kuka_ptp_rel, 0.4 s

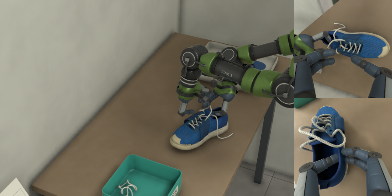R joints -11 9 57 56 -81 13, 487 16 55, 37 55 -75, 82 -57 -1, 1, tips 0 -11 128, 12 5 130, -12 9 132. L joints -12 8 84 -13 -87 -104, 498 101 141, -17 -40 -90, 40 80 -44, 34, tips 0 26 130, 12 -25 131, -12 -25 131. Torso joints 822. Base. Camera 23 1438 1213, 37 -72 -59, -89 -45 -1

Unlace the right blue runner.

R: PTP_REL {A1 0.00, A2 0.04, A3 -0.08, A4 0.00, A5 0.01, A6 -0.02}
R: GRIP(0.0)
L: PTP_REL {A1 -1.42, A2 -0.83, A3 0.99, A4 -1.13, A5 1.85, A6 -3.85}
L: GRIP(20.5)
L: SET_thumb({thumb_x 0.0, thumb_y -9.2, thumb_z -0.1})
L: SET_index({index_x 0.0, index_y 4.6, index_z -0.1})
L: SET_middle({middle_x 0.0, middle_y 10.0, middle_z 0.2})
